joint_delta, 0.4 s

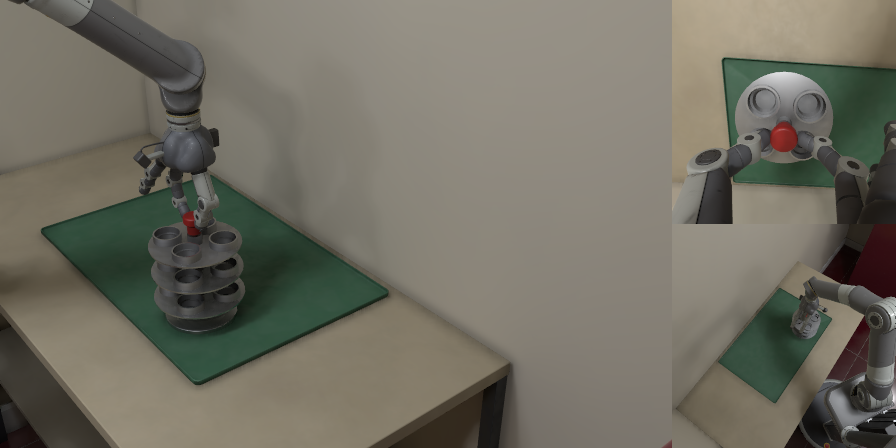R joints 15 29 22 103 -30 59 -123, 600 25 231, 0 0 -100, -51 86 0, 33, tips 0 -29 176, 30 124 157, 0 27 178, -30 125 157. Torso joints 842. Base. Camera 653 -1401 999, 13 86 -49, 99 -15 0

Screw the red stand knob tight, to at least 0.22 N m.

R432490413499560493881481t500529488i500491507m500456477r500491507
